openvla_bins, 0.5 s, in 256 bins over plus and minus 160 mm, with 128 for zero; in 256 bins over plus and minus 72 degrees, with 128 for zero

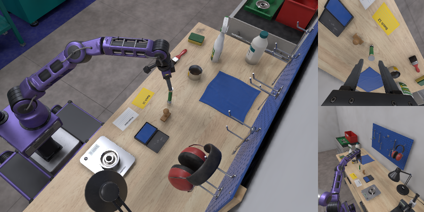R 50 -108 1241, 18 50 85, -16 -84 52, 46. Camera 1174, 3 -54 -84

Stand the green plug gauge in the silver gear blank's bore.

134 142 155 128 128 128 146
